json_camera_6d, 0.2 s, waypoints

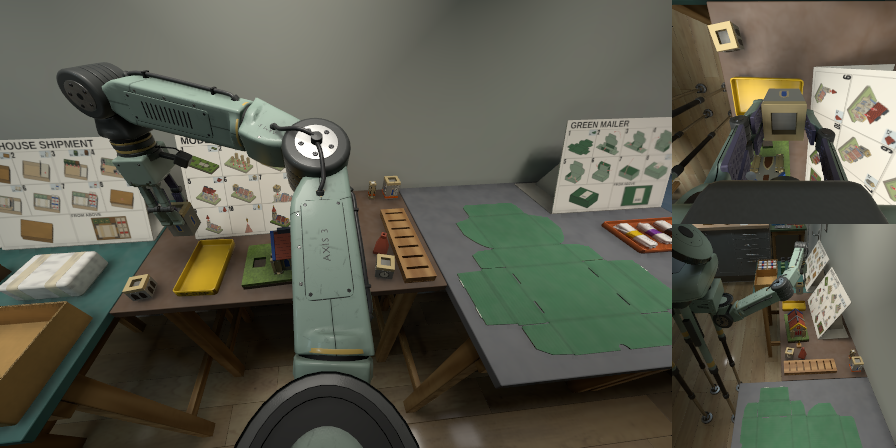R -373 -32 523, -1 73 68, -8 -68 73, 47. Base. Head -5 43. Camera 1346, 0 -73 -68
{"arm": {"position": [-0.373, -0.032, 0.523], "rotation": [-0.997, 0.049, -0.063, -0.080, -0.682, 0.727], "gripper": 0.047}, "base": [0.000, 0.000, 0.000], "head": [-0.089, 0.746]}

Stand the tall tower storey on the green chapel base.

{"arm": {"position": [-0.280, -0.050, 0.480], "rotation": [-0.999, 0.027, -0.036, -0.045, -0.678, 0.734], "gripper": 0.038}, "base": [0.000, 0.000, 0.000], "head": [-0.089, 0.746]}
